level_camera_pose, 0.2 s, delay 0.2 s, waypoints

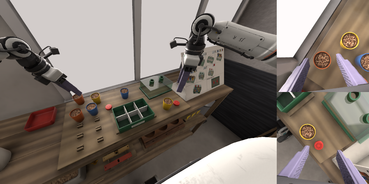R 218 295 388, -1 100 0, 34 0 94, 70. L -355 332 383, 14 94 30, 91 -1 -41, 70. Base. Camera 1245, 0 66 75, 100 0 0
R554574347499600500534500594070 L411583346514594530591499459070 B500500500

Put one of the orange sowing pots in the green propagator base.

R555574347500600500533500594070 L411583346514594531591500459070
